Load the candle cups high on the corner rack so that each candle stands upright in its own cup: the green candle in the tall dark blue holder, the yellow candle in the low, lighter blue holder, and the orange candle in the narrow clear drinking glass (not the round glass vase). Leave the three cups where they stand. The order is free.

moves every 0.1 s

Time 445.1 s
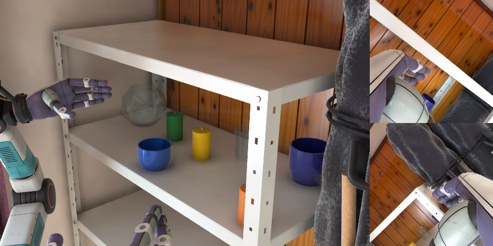C521 R480569353485495599597478513093t515490622i521603619m504605623r487605619l472601598e475658288 L449570473587504452453531417093t515510622i521397619m504395623r487394619l472399598e399651510

hold
Lm500501500
Li498500500m500515501r500508502l500502501
Li496500500m500539494r500536501l501519507
Li495500500m501557477r501558485l504543503
Lm502550466r503560464l509560482
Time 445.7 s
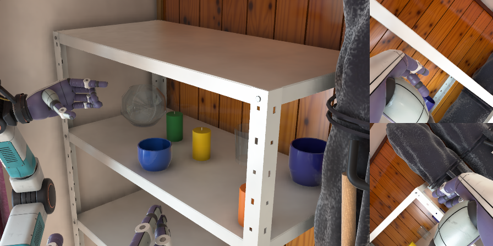C521 R480569353485495599597478513093t515490622i521603619m504605623r487605619l472601598e475658288 L449570473587504452453531417074t515510622i517397619m505445611r487443615l474430605e399651510

Lm502529471r504538462l509548467
Lr503515473
Lm501503494r501502490l502505487
Lr500501495l502502494
L506502498501500502500t500496500i499503501r500501497l501501497
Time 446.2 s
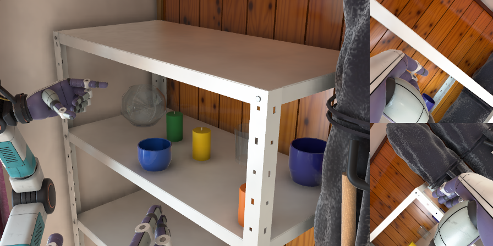C521 R480569353485495599597478513093t515490622i521603619m504605623r487605619l472601598e475658288 L449570473587505452453531417065t515510622i516397619m507463587r491468580l481467572e399651510

L515507496501499504500t500492500i499506502
L526512494502499507500t500490500i500509503
L535516492503499510500t500489500i500510503
L540519492503499512500t500496500i500504501m500500499r500500499
R499499500 L542521491503499513500t500484500i500515502m500501496r500501496l501500498
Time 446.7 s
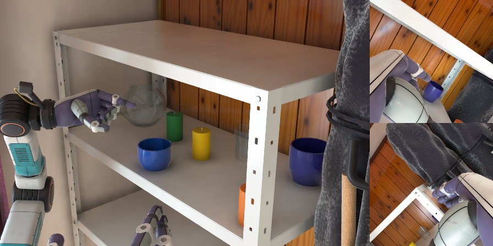C521 R480569353486495599597478513093t515490622i521603619m504605623r487605619l472601598e475658288 L467579469586522454449526418047t515497622i515408622m507463587r491468578l481468571e399648509

L544522491503498513500t500499500i500502500m499500500r500500499l501500500
L544522491503498512500t500499500i500502500m500500501
L544522490503499512500i500496500r500500501
L545523490503499512500
L544522490503499511500
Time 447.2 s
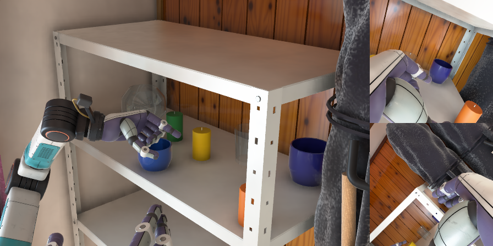C521 R480569353486495599597478513093t515490622i521603619m504605623r487605619l472601598e475658288 L492593464579545458446518418042t515494622i515411622m507464587r491469578l482468570e398635505

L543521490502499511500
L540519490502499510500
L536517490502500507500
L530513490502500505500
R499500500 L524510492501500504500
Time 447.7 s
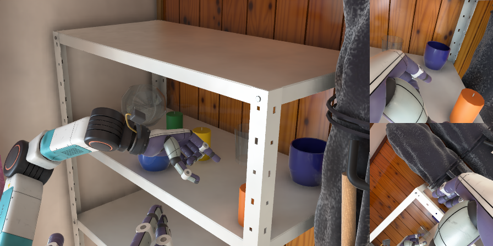C521 R480569353486495599597478513093t515490622i521603619m504605623r487605619l472601598e475658288 L512603458571559461445513418042t515494622i515411622m507464587r491469578l482468570e403620498

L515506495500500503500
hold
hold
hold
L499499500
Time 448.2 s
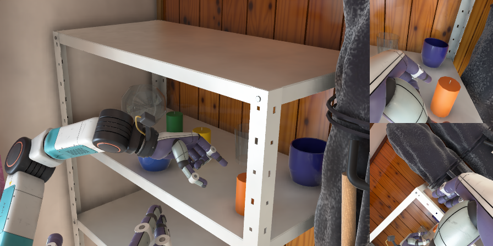C521 R480569353485495599597478513093t515490622i521603619m504605623r487605619l472601598e475658288 L514604458570560461444512418042t515494622i515411622m507464587r491469578l482468570e405617496

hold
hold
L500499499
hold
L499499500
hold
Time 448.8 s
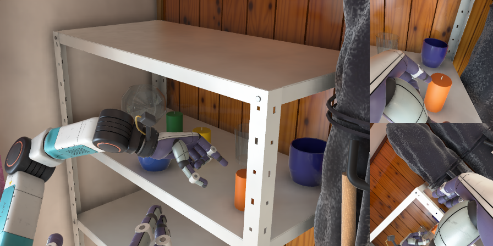C521 R480569353485495599597478513093t515490622i521603619m504605623r487605619l472601598e475658288 L514604457570560461444512418042t515494622i515411622m507464587r491469578l482468570e405617496

hold
L508502509499500499500
L517505519498500498500
L524509525498501498500
L528511525498501498500
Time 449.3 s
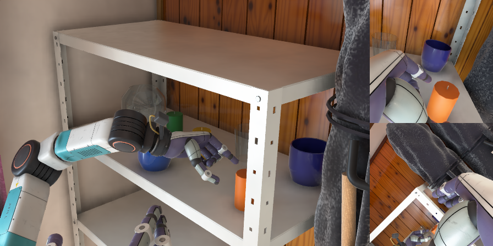C521 R480569353486495599597478513093t515490622i521603619m504605623r487605619l472601598e475658288 L523606466571557459444511418042t515494622i515411622m507464587r491469578l482468570e409620498

L527511511498500499500
L523509496499500499500
L518504489
L513502491
L507501496
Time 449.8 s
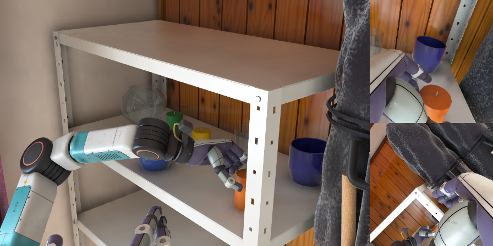C521 R480569353486495599597478513093t515490622i521603619m504605623r487605619l472601598e475658288 L534610464572556458444511418042t515494622i515411622m507464587r491469578l482468570e415618496

hold
hold
hold
hold
hold
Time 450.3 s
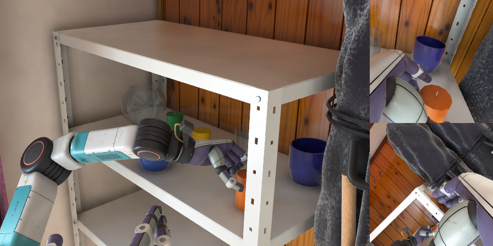C521 R480569353485495599597478513093t515490622i521603619m504605623r487605619l472601598e475658288 L534610464572556458444511418042t515494622i515411622m507464587r491469578l482468570e415618496

L499500501
hold
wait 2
Lt500499500i500502500
Lt500495500i500505501
Lt500496500i500506501
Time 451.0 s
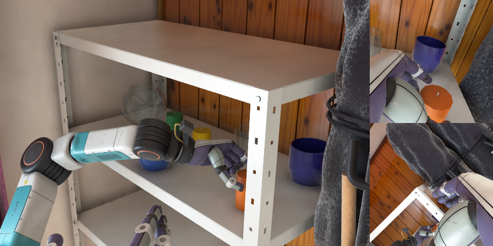C521 R480569353485495599597478513093t515490622i521603619m504605623r487605619l472601598e475658288 L534610464572556458444511418038t515492622i515414623m507464587r491469578l482468570e415618496

Li500508501
hold
Lt500499500i500502500
Lt500499500
Lt500498500
Lt500495500
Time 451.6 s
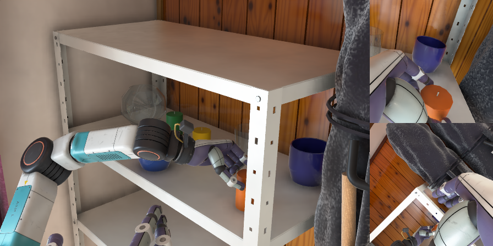C521 R480569353485495599597478513093t515490622i521603619m504605623r487605619l472601598e475658288 L534610464572556458444511418032t515488622i516420623m507464587r491469578l482468570e415618496

Lt500495500i500495500
Lt500495500
Lt500499500i500498500
Lt500495499i500506500m500501498r500501498l501500499
Lt500490498i500512500m500502496r500501496l501501496
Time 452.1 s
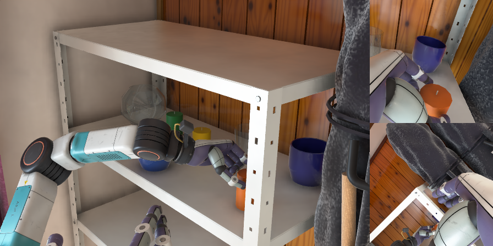C521 R480569353485495599597478513093t515490622i521603619m504605623r487605619l472601598e475658288 L534610464572556458444511418026t515483622i516420623m507464586r491469578l482468570e415618496

Lt501487497i501514500m500502496r500501496l502501496
Lm500502496r500501496l502501496
Lt501486497i501513499m500502496r500501496l502500496
Lm500502496r500501496l501501496
Lm500501496r500501496l501501496
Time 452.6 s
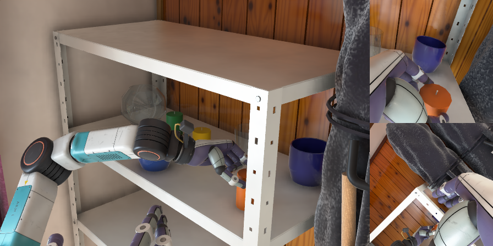C521 R480569353485495599597478513093t515490622i521603619m504605623r487605619l472601598e475658288 L534610464572556458444511418022t515482622i516422623m507467579r492471572l484470563e415618496

Lm500501496r500501496l501501496
Lm500501496r500501496
L499498501500499500500m500501496r500501496
L496493502501497499500m500501496r500501496l500499499
L491487503502494498500
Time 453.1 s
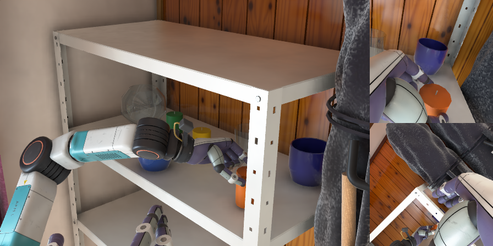C521 R480569353485495599597478513093t515490622i521603619m504605623r487605619l472601598e475658288 L533608465574555461447512416021t514482622i515422623m507469573r492472567l484470558e415617495

L481482506503490497500t502487497m500500497r500500497l500499499
L471479511504487496500
L462479516504485496500
L457481521504484496500m500499498r500499498
L456483524505485496500
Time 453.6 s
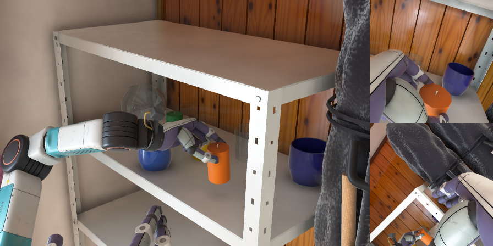C521 R480569353486495599597478513093t515490622i521603619m504605623r487605619l472601598e475658288 L515598474585551486471522407022t515482622i515422623m507468570r492472565l483469557e404615494

L458485526505486496500
L464487526504487496500r500500497
L471489526504488497500
L482490524504491497500
L491492521503493497500
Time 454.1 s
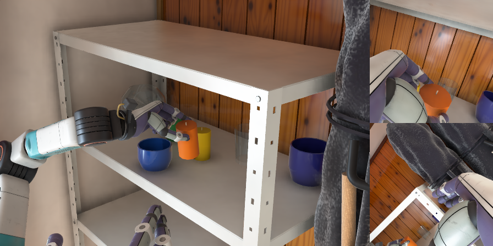C521 R480569353485495599597478513093t515490622i521603619m504605623r487605619l472601598e475658288 L500591489589545507493530405022t515482622i515422623m507468569r492472564l483469557e394620497

L496495513
L499498503
hold
hold
hold
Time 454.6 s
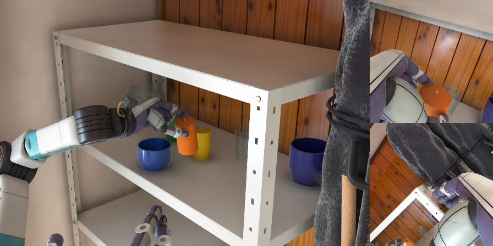C521 R480569353485495599597478513093t515490622i521603619m504605623r487605619l472601598e475658288 L499591491589544510495531405022t515482622i515422623m507468569r492472564l483469557e393620497

hold
L510497507501500499500
L522495513502500498500
L533495519502500497500
L539494524502500497500
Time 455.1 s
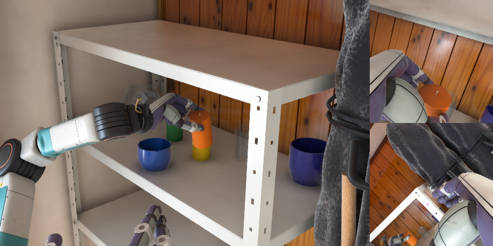C521 R480569353486495599597478513093t515490622i521603619m504605623r487605619l472601598e475658288 L510589498590541511496533406022t515482622i515422623m507468569r492472564l483469557e398618497

L542493527502500497500
L541491527503500497500
L537489526502500497500
L533488525501499498500
L528491522500499500500
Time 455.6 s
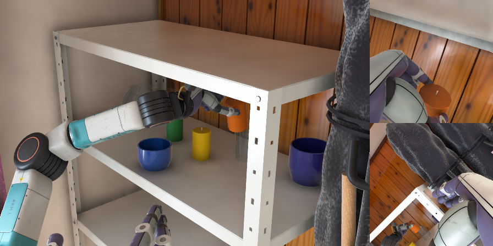C521 R480569353486495599597478513093t515490622i521603619m504605623r487605619l472601598e475658288 L532584512591539512497536407022t515482622i515422623m507468569r492472564l483469557e413613493

L523494519498499502500
L515495514497498503500
L508498508497498504500
L503504503498499502500t503486497i501512499
L502510501498500501500
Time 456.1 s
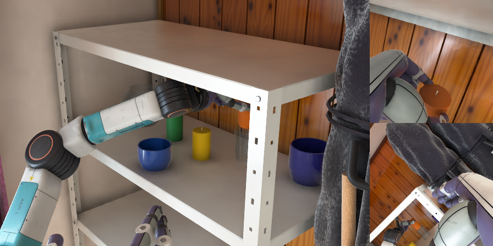C521 R480569353486495599597478513093t515490622i521603619m504605623r487605619l472601598e475658288 L538584518589544512498532405022t515482622i515422623m507468569r492472564l483469557e422610488

L501511503497499501500
L501512505495499502500
L502514505493499504500
L502516505492499505500
L502516504492499504500
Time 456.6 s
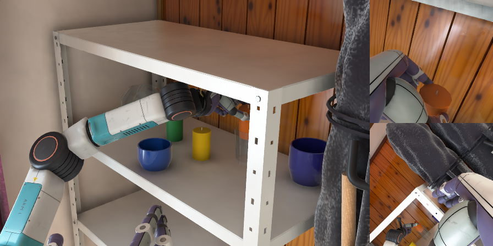C521 R480569353485495599597478513093t515490622i521603619m504605623r487605619l472601598e475658288 L540593520586551508498520402022t516482622i515422623m507468569r492472564l483469557e424611489

L501516504492499504500
L500513504494500504500
L500509502496500503500t501487498
L500504501497500501500
hold
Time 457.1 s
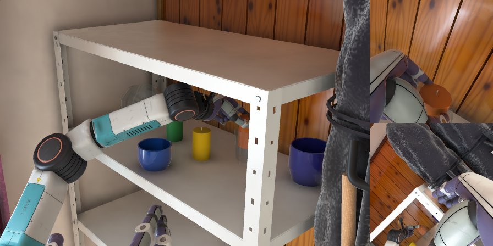C521 R480569353485495599597478513093t515490622i521603619m504605623r487605619l472601598e475658288 L540599521583555504497510401022t516482622i515422623m507468569r492472564l483469557e426613490

L499499500500500500500
hold
hold
L499499499
Lt500493499i500506500r500500499
Lt501500500i500501500r500500501l499500500
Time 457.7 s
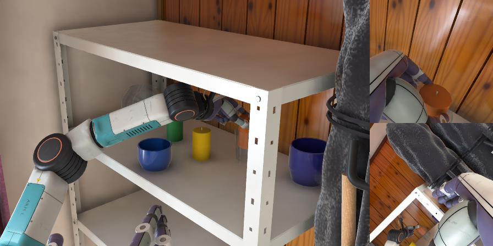C521 R480569353485495599597478513093t515490622i521603619m504605623r487605619l472601598e475658288 L540599521583556504497511401023t515482622i515421623m507468569r493472564l483469557e426613490

Lt500501500i500499500r499500500l500500499
Lr500500499l501500500
Lt500501500i500499500r500500499l501500500
Lt500503500i500497500m500499505r500500503l500500502
Lt500507500i500494500m500499510r500501505l499500509
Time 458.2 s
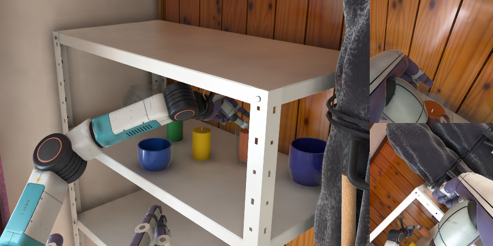C521 R480569353485495599597478513093t515490622i521603619m504605623r487605619l472601598e475658288 L540599521583556504497511401027t515485622i515419623m507467572r492472566l483469557e426613490

Lt500509500i500491499m500498512r499498509l500500507
Lm500498511r499499506l500499509
Lt500504500m499497507r499499504
Li500499500m499498505r500499503l500499505
Lr500499503l500498504
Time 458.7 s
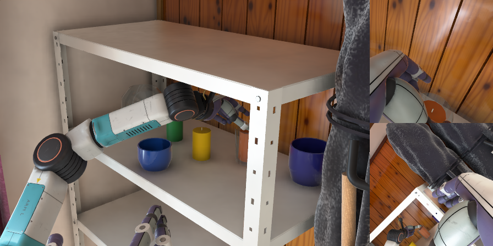C521 R480569353485495599597478513093t515490622i521603619m504605623r487605619l472601598e475658288 L540599521583556504497511401041t515493622i515411622m506464586r492470576l482469568e426613490

Lr500499502l500499502
Lr500499502l500499502
Ll500500502
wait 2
L497492500501499499500
L493485501501498498500
L479487501501497498500
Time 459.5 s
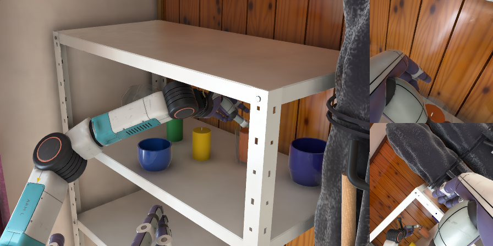C521 R480569353485495599597478513093t515490622i521603619m504605623r487605619l472601598e475658288 L539596522584554505499511401041t515494622i515411622m506464587r492469579l482468571e425612489

L462494503500497499500
L451503505499497500500
L450510504498496502500e463516517
L452513502497496504500e465517514
L453512501497497504500
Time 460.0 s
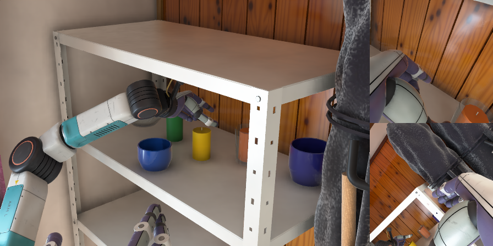C521 R480569354485495599597478513093t515490622i521603619m504605623r487605619l472601598e475658288 L514598524583555510506510401041t515494622i515411622m506464587r492469579l482468571e407619497

L455510500496497504500
L459509502496497505500
L466508503496497505500
L474508502496498505500
L486505500
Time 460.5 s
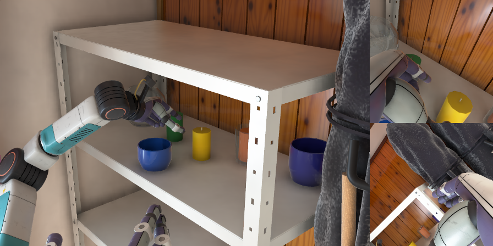C521 R480569353485495599597478513093t515490622i521603619m504605623r487605619l472601598e475658288 L494603524578561510510504401041t515494622i515411622m506464587r492469579l482468571e396628502

L496501500499499501500
hold
hold
L508502503499500501500
L518506505498499502500
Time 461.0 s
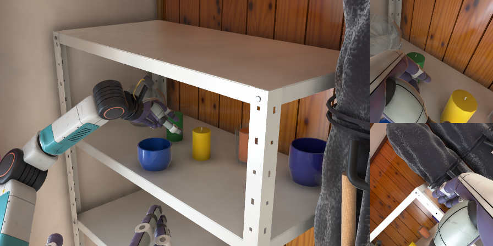C521 R480569353485495599597478513093t515490622i521603619m504605623r487605619l472601598e475658288 L495604525577563510511502401041t515494622i515411622m506464587r492469579l482468571e397627502

L524510505498499502500
L526511503498499501500
L523509502
L519505501
L515504502
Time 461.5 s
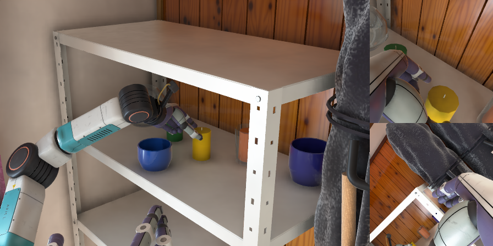C521 R480569353486495599597478513093t515490622i521603619m504605623r487605619l472601598e475658288 L507609527576565509512500401041t515494622i515411622m506464587r492469579l482468571e405623500

L511503502
L505502501
L501500501
hold
hold
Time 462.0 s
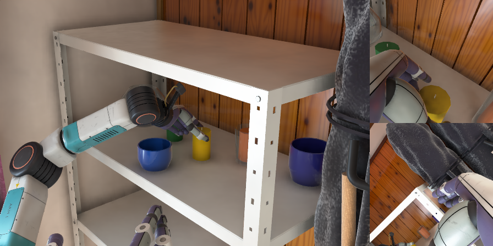C521 R480569353485495599597478513093t515490622i521603619m504605623r487605619l472601598e475658288 L511610527576565509512500401041t515494622i515411622m506464587r492469579l482468571e407622499

Li500502500
Lt500496500i500505501
Li500506501
Li500508501
hold
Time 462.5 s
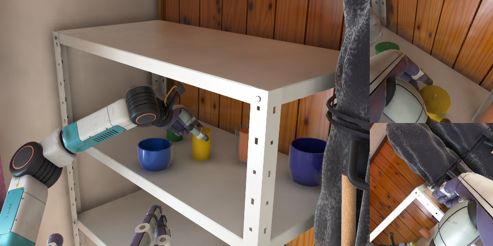C521 R480569353485495599597478513093t515490622i521603619m504605623r487605619l472601598e475658288 L511610527576565509512500401034t516490622i515419623m506464587r492469579l482468571e407622499

Li500503500
Lt500499500
Lt500498500
Lt500496500
Lt500495500i500495500
Lt500495500
